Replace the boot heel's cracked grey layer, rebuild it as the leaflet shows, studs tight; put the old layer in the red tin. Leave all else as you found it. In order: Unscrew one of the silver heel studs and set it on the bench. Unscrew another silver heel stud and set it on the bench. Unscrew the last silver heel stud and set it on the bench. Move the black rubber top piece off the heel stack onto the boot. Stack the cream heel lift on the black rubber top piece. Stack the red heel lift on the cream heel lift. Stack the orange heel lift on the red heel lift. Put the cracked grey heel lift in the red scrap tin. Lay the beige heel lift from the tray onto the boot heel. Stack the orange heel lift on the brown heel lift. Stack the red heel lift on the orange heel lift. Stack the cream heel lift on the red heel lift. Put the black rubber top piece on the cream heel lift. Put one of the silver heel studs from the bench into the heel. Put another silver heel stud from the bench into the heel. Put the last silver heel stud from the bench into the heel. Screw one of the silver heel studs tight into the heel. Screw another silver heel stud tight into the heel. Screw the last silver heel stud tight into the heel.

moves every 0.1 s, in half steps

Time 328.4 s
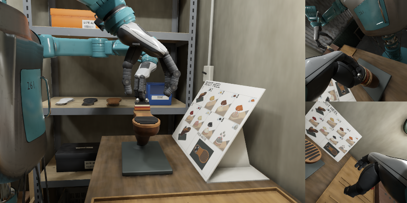C509 R498512370500600500599500514069t515505624i521589626m504589625e465475294 L490529461500600501511499599012t512469624i524440625m506444624e437479516

L500500502500400498500m500496500
L500500502498402498500t500501500m500497500e437470546
L504500502498406498500t500499500
Re502500500 L508500503498412498500i500498500m499499500e463450516
L506504502498418500500i500499500
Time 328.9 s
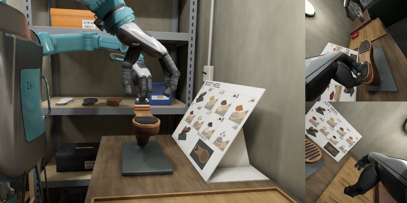C509 R498513370500600500599500514069t515505624i521589626m504589625e465474294 L490529461499600501433499574016t512470624i524437625m506441624e423471526

L502500500500422500500t501499500i500498500m500498500
L498498498500422498500t502500500m500497501e500490498
L498500500500414498500e514506493
L502500502500410498500t503498501i500503500m500500502
L504502500500426498500t502496501i500505500m500503501
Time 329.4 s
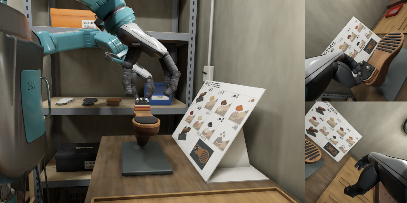C509 R498512370500600500599500514069t515505624i521589626m504589625e465475294 L490529461500600500401500516017t514470624i524436625m506438625e424467524

L502504498500456498500m500504501
L500506500500518502500t501500500i500505500m500505500
L498506500500572504500i500505500m500505500e467504524
L500506502498590502500i500505500m500501500
L498506500498586500500t500496499i499502499m500502499
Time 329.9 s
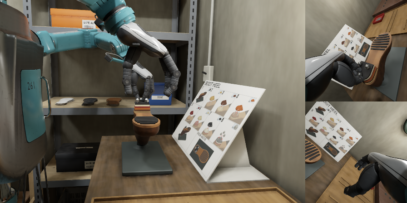C509 R498512370500600500599500514069t515505624i521589626m504589625e465474294 L491529461500600500410499544010t515469625i524443626m506443626e423467525

L498506498498580500500t500490498i499504498m500504498
L498504498498580500500t501484496i498506497m500506497
L498504498498580500500t501484495i498508497m500506497e520556497
L498504498500584500500e529568490
L498504498500598500500t499485495
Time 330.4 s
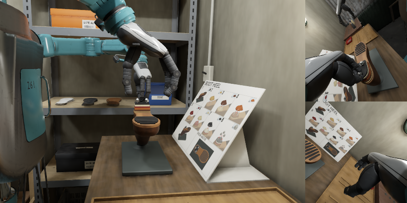C509 R498512370500600500599500514069t515505624i521589626m504589625e465474294 L491529461501600501463499593007t518465624i524442626m506445625e425478526

L496504496498608502500i498510496
L496504496498614502500
L494504496498614502500t496487495m500503498e575510425
L494504498500614500500
L494504498500602500500t493487495m500501499e559490422
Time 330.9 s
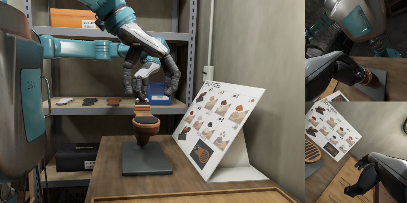C509 R498512370500600500599500514069t515505624i521589626m504589625e465474294 L491529461501600500559499581005t521465624i523442625m506448623e443483509

L494502500498560502500
L496502500498522502500
Lt491486495i499510497m500499500
L496502500500502500500
Lt493487496
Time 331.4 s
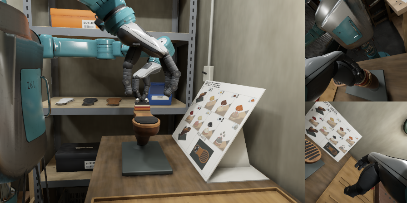C509 R498512370500600500599500514069t515505624i521589626m504589625e465474294 L491529461500600500572500570005t519465624i524442626m505447623e447482503

L496500500500492500500t496494498i499504498
L496498500498476500500t501500500i499500500m500501500
L496496500498450500500t501501500i499498500m500499500
L498496500498424500500t501501500i500498500e454496561
L498498502498408500500t501501500i500497500m500498500
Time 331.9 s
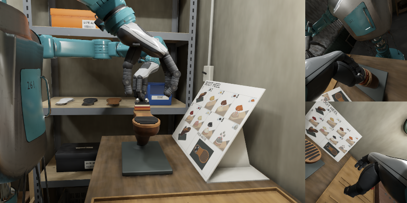C509 R498512370500600500599500514069t515505624i521589626m504589625e465474294 L490529461500600501536499593010t520468624i523440625m505446624e441482511

L500498502498402500500t501502500i500496500m500497500
L500500500498400500500t501503499m500497499e434484560
L502500500498400498500t500501500
L504498502498402496500
L508500503498408498500t500499500
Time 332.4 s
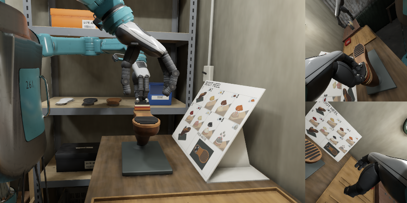C509 R497512370501600500599499514069t515505624i521589626m504589625e465474294 L489528461500600501451499587015t520470624i523437625m506442623e425477525

L510504503498412500500e469464516
L504502502498414500500t499499500m499500500
Re500498500 L498496500498416498500t498500500m500497501e496486500
L500498500500412498500i501499500
L504500500500410500500t495500500i501501500m501498502
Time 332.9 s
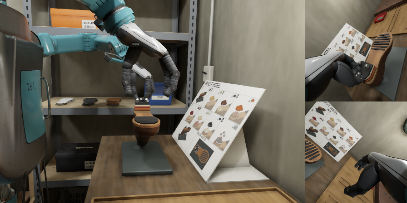C509 R498512370500600500599500514069t515505624i521589626m504589625e465474294 L490529461499600500403499526016t519469624i523437625m505439624e423471526

L504500500500424498500t496497500i501505500m501502501
L500504500500448498500m501503501
L498506500500506500500t499501500i500505500m500504500
L500506500500566502500i500505500m500505500e469504522
Re502506502 L500504500500590502500i500505500m500499500
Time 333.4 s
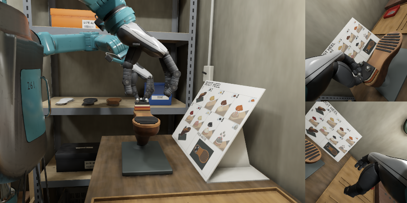C509 R498512370500600500599500514069t515505624i521589626m504589625e465473294 L491529461499600501404499527011t515470624i524443626m506443625e424471525

L498506498500588500500t500498500i499501500m500500499
L498506498498582500500t501492498i499503498m500503498
L498504500498582502500t501486496i498506497m500506497
L498504500498584500500t501484495i499507497m500506497e520542493
L500504498498588500500t500486496i498508497
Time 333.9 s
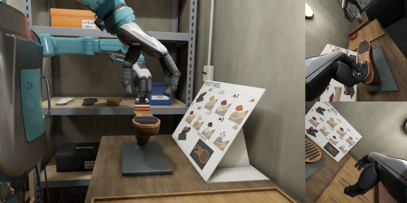C509 R498512370500600500599500514069t515505624i521589626m504589625e465475294 L491529461500600501442499582008t516467624i524443625m506444624e423476527

L498504500500598502500
L498504498500608502500t499488496i498509496
L496504496498614502500t497490497i498511496m500504498
L496504496498614500500
L494504498500614500500e573496417
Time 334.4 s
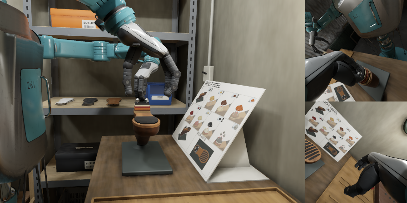C509 R498512370500600500599500514069t515505624i521589626m504589625e465475294 L491529461501600500542500591005t521465623i523441626m506448623e439484514

L494504498500600502500t493489496m500501500
L496504500500560502500
Lt491492497i499510497m501496502
Lt495498499i499507498m501493503
hold
L494506502500502502500t498500500i499504499m500496502
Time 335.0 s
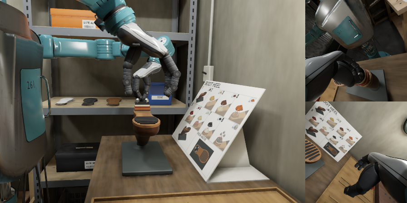C509 R498512370500600500599500514069t515505624i521589626m504589625e465474294 L491529461500600500571500570004t515465623i524442626m506449622e447482503

L494504502t500499500i500501500m500499501
L496500502t501500500i500499500m500499500
L496496502i500499500m500498501
L496490502t500501500i500498500m500497500
L496480502t500502500i500498500m500496500
L496474500500494500500t500504500i500497500m500495500
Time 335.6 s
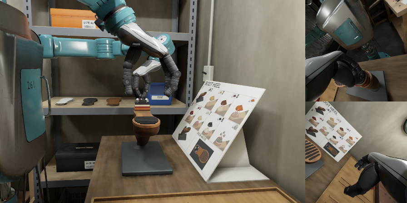C509 R498512370500600500599500514069t515505624i521589626m504589625e465475294 L490526461500600501571500570009t516467623i524439626m505446623e447482503

L500480498498472498500t499503500i500496499m501491501e485486523
L504490496498444500500t499502501m501492502e469490544
L504496496500416500500t499501501m501493502e452496563
L504496496500400500500
L504496496498392498500t500501500e434490568
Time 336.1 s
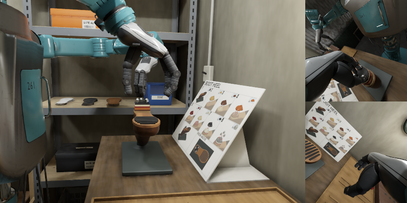C509 R498512370500600500599500514069t515505624i521589626m504589625e465475294 L491524460500600501523499597018t515470624i524435625m506437625e438479515

L506498494498392498500t500501500
L506498494498392500500
L505498492498396500500e454454529
L506498494498406498500e469444512
L504500494498416498500
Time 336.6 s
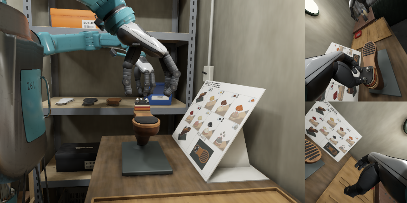C509 R498512370500600500599500514069t515505624i521589626m504589625e465475294 L492524459499600501434499575019t515470624i524435625m506436625e425470525

L504500494500418498500
L504500494500418498500e509456481
L504498494500416498500
L504500494500408500500
L506500494500396500500e554472442
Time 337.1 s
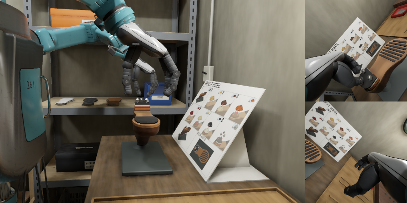C509 R498512370500600500599500514069t515505624i521589626m504589625e465474294 L493524457499600500400499499019t515470624i524435625m506436625e429461519

L508500493500390500500
L506500494500390500500e566476412
L504500494500390500500
L504500494502390500500
L503502492502390500500e552508408
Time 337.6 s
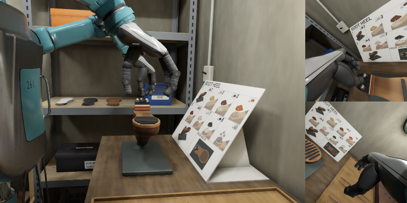C509 R498512370500600500599500514069t515505624i521589626m504589625e465474294 L494524456500600500439500421019t515470624i524435625m506436625e445457498

L503502492500392502500e543512415
L501502492500398502500e531506422
L501502492500408502500e523500426
L502500494502440500500e513496449
L500500496500476500500
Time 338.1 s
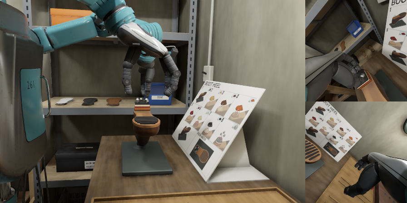C509 R498512370500600500599500514069t515505624i521589626m504589625e465474294 L495524454500600500518500402019t515470624i524435625m506436625e452457479

L500500500500496500500
hold
L500500500
L500506500500500500500
L500512500
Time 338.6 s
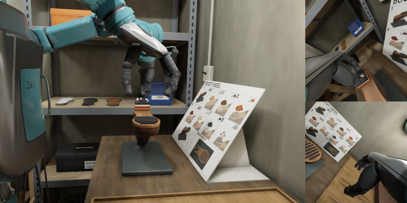C509 R498512370500600500599500514069t515505624i521589626m504589625e465474294 L495525454500600500520500402019t515470624i524435625m506436625e453458478

L500518500
L500520500
L500518500
L500512500
L500506500
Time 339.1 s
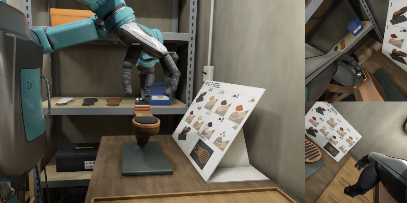C509 R498512370500600500599500514069t515505624i521589626m504589625e465474294 L495528454500600500520500402019t515470624i524435625m506437625e453460478

Lm500499501
L500504500t500499500i500501500m500500501
Lt500496500i500504500m500504500
Lm500504500
Lt500496500i500504500m500505500
Lt500501500i500504500m500504500
Li500504500m500505500
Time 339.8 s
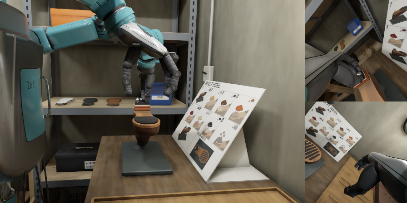C509 R498512370500600500599500514069t515505624i521589626m504589625e465474294 L495529454500600500520500402012t515468624i524440625m507441625e453460478

Li500505500m500499500
Lt500497500i499500500m500501500
Lt500493499i499501499m500502499
Lt501489497i499503498m499504498
L500500500500502498500i499505498m499505498
L500500500500536498500t501494498i499503499m500503498
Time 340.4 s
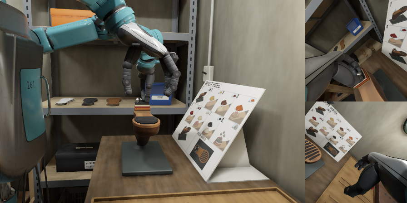C509 R498512370500600500599500514069t515505624i521589626m504589625e465474294 L495529454500600500520500402009t515467624i524442625m506443625e453460478

L500500502500580500500i499504499
L500500502500606500500m500503499e472468556
L502500500500612500500t500493498
L502500500500612500500t499492498
L502500500498612500500t499491498m500503499e451490585
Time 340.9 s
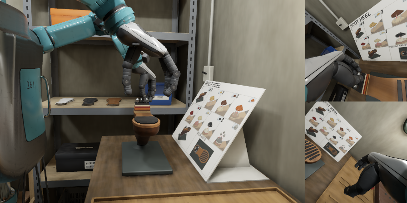C509 R498512370500600500599500514069t515505624i521589626m504589625e465474294 L495529454500600501436501423008t516467624i524442625m506444625e446454494

L502500500498612502500
L500500500500612502500e443510586
L500500498500610500500
L500500498500608500500e450512561
L500502498498598500500e462504539
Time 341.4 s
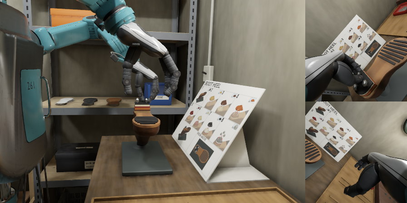C509 R498512370500600500599500514069t515505624i521589626m504589625e465475294 L495529454500600501401499515008t516466624i524442625m506444625e432456514

L500500498498582500500
L500500498498574500500
L502500498500572500500t498492497m500504498e500554524
L502500496500574500500e510584523
L500500498500576500500e515590513
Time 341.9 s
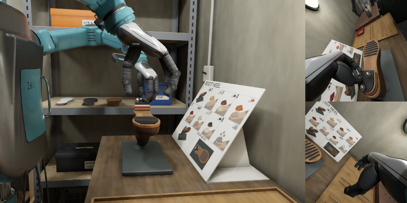C509 R498512370500600500599500514069t515505624i521589626m504589625e465475294 L496529454500600501434499575008t515467624i524443625m506444625e430466520

L500500498500584500500
L500500498500596500500
L498500498500606500500
L498500498500612500500
L498500498500614500500e571512413
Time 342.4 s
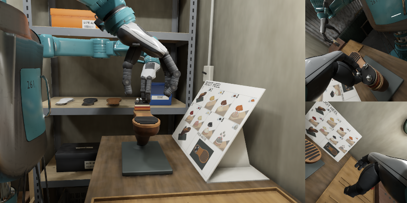C509 R498512370500600500599500514069t515505624i521589626m504589625e465474294 L496529454501600500516500599008t515466624i524442625m506444625e441481511

L498500498502614500500
L498496498502588502500t499495499i500502499m500502499
L498492498502530502500t500499500i500501500m500501500
L498492498504470500500t500501500i500499500m500499500
L498494500504426500500t500501499i500498500m500498500e460490567
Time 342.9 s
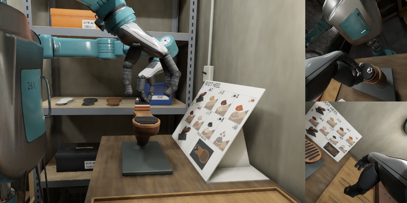C509 R498512370500600500599500514069t515505624i521589626m504589625e465475294 L495529453500600499563501577010t515468625i524442625m506444625e449481500

L500498500502404500500t500501499i500497500m500497500
L500500502500396500500t500502500i500497500m500497500
L500500502500394500500t500502500i500497500m500497500e435476572
L500500502500396500500i500497500m500496500
L500498500498402500500t501500500m500496500e450452539
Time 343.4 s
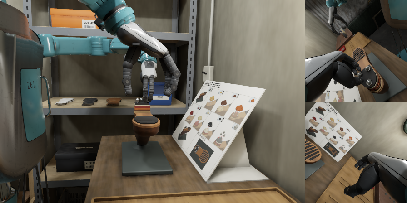C509 R498512370500600500599500514069t515505624i521589626m504589625e465474294 L496528454500600501471499596017t515471624i524438625m506439625e434476518

L500500500498412498500t500499500
L500500500500422498500e474442508
L498500500500426500500
L498500500498426500500e498476494
L500500500498424500500
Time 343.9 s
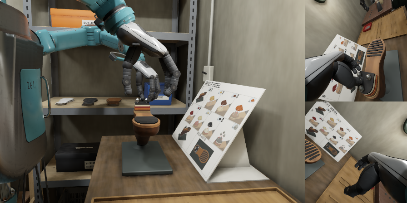C509 R498512370500600500599500514069t515505624i521589626m504589625e465475294 L495528453500600500415500552018t515470624i524437625m506436625e429464520

L502500502500414500500
L502498500500402500500
L502498498500396498500
L500500500500394498500e556482430
L500502502502394500500
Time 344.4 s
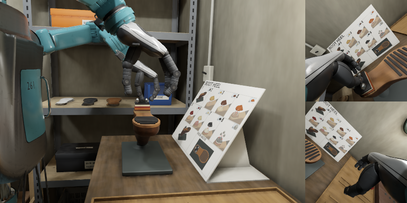C509 R498512370500600500599500514069t515505624i521589626m504589625e465475294 L496528454500600499405500468018t515470624i524437625m506436625e438460509

L500500500502394502500
L498500498500392502500e551504417
L498500500500392500500
L498502500502394502500e537516425
L498502498502396502500e529500420
